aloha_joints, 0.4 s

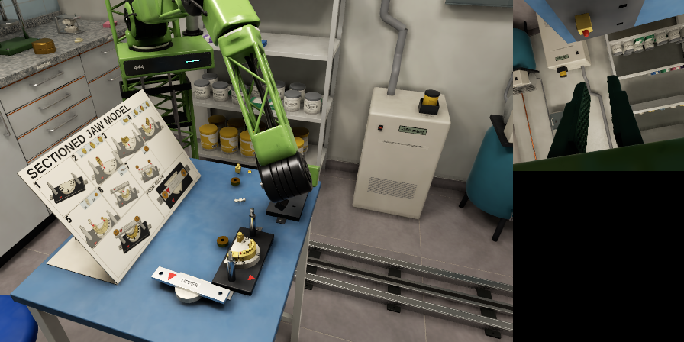R joints -9 70 69 37 91 27, 879 278 951, -70 50 -50, -58 -81 0, 22. Torso joints 816. Base. Camera 1601 -105 1513, -77 28 -57, 34 94 -1
[-0.157, 1.219, 1.208, 0.653, 1.592, 0.474, 0.21, 0.816, 0.000, 0.000, 0.000]

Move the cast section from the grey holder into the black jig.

[-0.157, 1.214, 1.209, 0.653, 1.598, 0.476, 0.21, 0.816, 0.000, 0.000, 0.000]
